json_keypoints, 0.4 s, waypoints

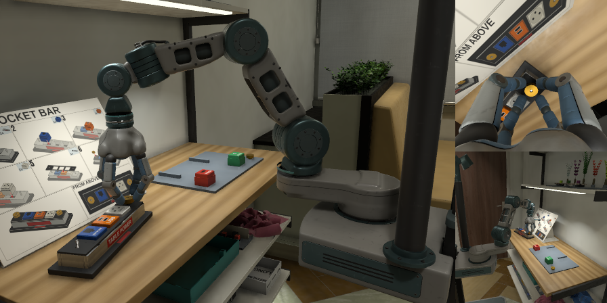R 518 333 70, 0 0 -100, -96 -28 0, 33, tips 0 -26 158, 26 0 157, 0 26 157, -26 0 157. Base. Camera -159 871 392, 56 -78 -26, -82 -58 -2
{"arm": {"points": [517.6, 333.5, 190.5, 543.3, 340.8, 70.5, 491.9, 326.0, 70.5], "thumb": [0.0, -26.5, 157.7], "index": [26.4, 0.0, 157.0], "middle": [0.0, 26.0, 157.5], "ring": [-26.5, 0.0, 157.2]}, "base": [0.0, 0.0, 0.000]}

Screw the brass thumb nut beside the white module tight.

{"arm": {"points": [517.9, 333.9, 183.6, 537.8, 335.3, 63.5, 497.8, 332.2, 63.6], "thumb": [0.0, -18.9, 157.7], "index": [19.5, 0.0, 157.0], "middle": [0.0, 21.5, 157.6], "ring": [-19.5, 0.0, 157.2]}, "base": [0.2, 0.0, 0.000]}
